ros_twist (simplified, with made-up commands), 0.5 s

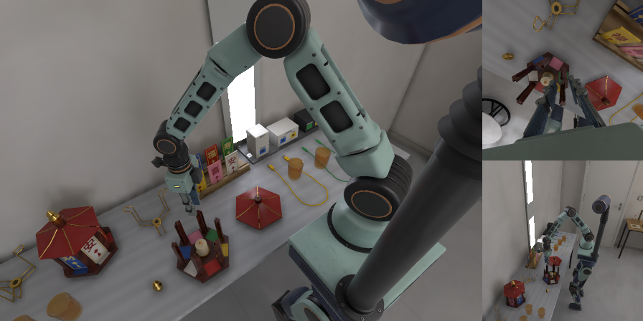R 393 293 198, -1 0 -100, 74 -67 0, 30. Base. Camera -113 389 873, 61 -34 -71, -54 -84 -7

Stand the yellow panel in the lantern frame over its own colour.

twist: {linear: {x: 0.144, y: -0.066, z: 0.001}, angular: {x: 0.00, y: 0.00, z: 0.69}}
gripper: {position: 0.030}
cmd_vel: {linear: {x: 0.000, y: 0.000}, angular: {z: 0.000}}
